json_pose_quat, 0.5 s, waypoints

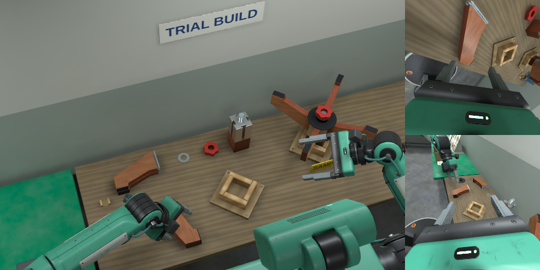R 458 -220 1096, 37 85 -38, 92 -27 28, 88. L 469 133 919, 14 -46 -88, 40 -78 48, 80. Base. Camera -244 327 2368, 55 -20 -81, -32 -95 2
{"right": {"position": [0.458, -0.220, 1.096], "rotation": [0.232, -0.614, -0.557, -0.508], "gripper": 0.088}, "left": {"position": [0.469, 0.133, 0.919], "rotation": [0.247, 0.944, 0.216, 0.020], "gripper": 0.080}, "base": [0.000, 0.000, 0.000]}

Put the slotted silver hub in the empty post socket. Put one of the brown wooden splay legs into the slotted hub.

{"right": {"position": [0.582, -0.190, 1.030], "rotation": [0.180, -0.743, -0.437, -0.475]}, "left": {"position": [0.484, 0.118, 0.873], "rotation": [-0.023, 0.961, 0.173, 0.215]}}
